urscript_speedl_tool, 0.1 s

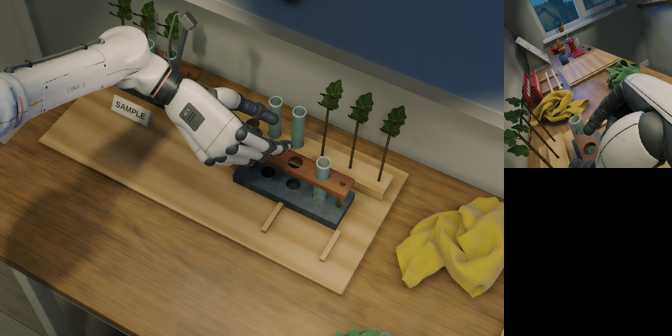R 39 1025 817, 76 58 27, 34 0 -94, 24, tips 21 35 176, 21 99 178, 9 62 105, -14 57 94, -30 55 85. Camera 1194, 0 81 58, 100 0 0

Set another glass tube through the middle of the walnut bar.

speedl(in_tool([-0.020, -0.208, -0.014, 0.00, 0.00, 0.00]), a=5)
rq_move(212)
set_thumb([0.000, 0.000, 0.000])
set_index([0.000, 0.000, 0.000])
set_middle([0.000, 0.000, 0.000])
set_ring([0.000, 0.000, 0.000])
set_little([0.000, 0.000, 0.000])
